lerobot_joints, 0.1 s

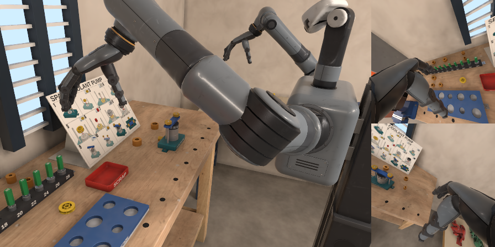R joints -9 86 52 123 94 -96 31, 425 -414 355, -1 4 -100, 100 -3 -1, 96, tips 17 -13 122, 29 106 123, 6 107 125, -18 107 121. L joints 91 104 -60 94 -98 94 -132, 515 416 373, 0 0 -100, -79 -61 0, 96, tips 17 13 122, 29 -106 123, 6 -107 125, -18 -107 121. Torso joints 687. Base. Camera 73 859 588, 39 -83 -41, -89 -45 5
{"right_j1.pos": -8.9, "right_j2.pos": 86.4, "right_j3.pos": 52.4, "right_j4.pos": 122.5, "right_j5.pos": 94.0, "right_j6.pos": -96.5, "right_j7.pos": 30.6, "right_grip.pos": 100, "right_thumb_x.pos": 16.8, "right_thumb_y.pos": -12.7, "right_thumb_z.pos": 121.9, "right_index_x.pos": 29.1, "right_index_y.pos": 106.0, "right_index_z.pos": 123.5, "right_middle_x.pos": 5.6, "right_middle_y.pos": 107.0, "right_middle_z.pos": 124.6, "right_ring_x.pos": -18.0, "right_ring_y.pos": 106.8, "right_ring_z.pos": 121.1, "left_j1.pos": 91.0, "left_j2.pos": 103.8, "left_j3.pos": -59.9, "left_j4.pos": 94.5, "left_j5.pos": -97.9, "left_j6.pos": 93.7, "left_j7.pos": -132.3, "left_grip.pos": 100, "left_thumb_x.pos": 16.9, "left_thumb_y.pos": 12.6, "left_thumb_z.pos": 122.0, "left_index_x.pos": 29.1, "left_index_y.pos": -106.0, "left_index_z.pos": 123.5, "left_middle_x.pos": 5.6, "left_middle_y.pos": -106.9, "left_middle_z.pos": 124.6, "left_ring_x.pos": -18.0, "left_ring_y.pos": -107.0, "left_ring_z.pos": 121.0, "t1.pos": 686.6, "forward.pos": 0.0, "left.pos": 0.0, "turn_left.pos": 0.0}

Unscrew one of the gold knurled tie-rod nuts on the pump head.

{"right_j1.pos": -2.2, "right_j2.pos": 86.2, "right_j3.pos": 44.1, "right_j4.pos": 123.2, "right_j5.pos": 92.2, "right_j6.pos": -95.9, "right_j7.pos": 35.0, "right_grip.pos": 100, "right_thumb_x.pos": 16.8, "right_thumb_y.pos": -12.7, "right_thumb_z.pos": 121.9, "right_index_x.pos": 29.1, "right_index_y.pos": 105.9, "right_index_z.pos": 123.5, "right_middle_x.pos": 5.6, "right_middle_y.pos": 107.0, "right_middle_z.pos": 124.6, "right_ring_x.pos": -18.0, "right_ring_y.pos": 106.8, "right_ring_z.pos": 121.1, "left_j1.pos": 91.2, "left_j2.pos": 103.5, "left_j3.pos": -59.7, "left_j4.pos": 94.0, "left_j5.pos": -98.0, "left_j6.pos": 94.1, "left_j7.pos": -132.5, "left_grip.pos": 100, "left_thumb_x.pos": 16.8, "left_thumb_y.pos": 12.6, "left_thumb_z.pos": 122.0, "left_index_x.pos": 29.1, "left_index_y.pos": -106.0, "left_index_z.pos": 123.5, "left_middle_x.pos": 5.6, "left_middle_y.pos": -106.9, "left_middle_z.pos": 124.6, "left_ring_x.pos": -18.0, "left_ring_y.pos": -107.0, "left_ring_z.pos": 121.0, "t1.pos": 683.8, "forward.pos": 0.0, "left.pos": 0.0, "turn_left.pos": 0.0}
